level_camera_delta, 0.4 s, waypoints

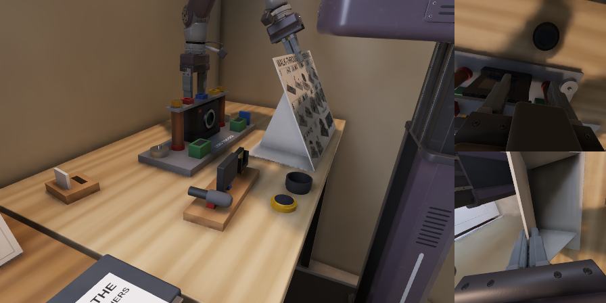R 215 80 895, 45 87 -22, -78 50 39, 7. L -93 199 899, -1 100 0, 45 0 89, 66. Base. Camera 331, 2 40 92, 100 -5 0

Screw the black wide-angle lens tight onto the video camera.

R520490540500498500493 L500499500500499500500 B500500500
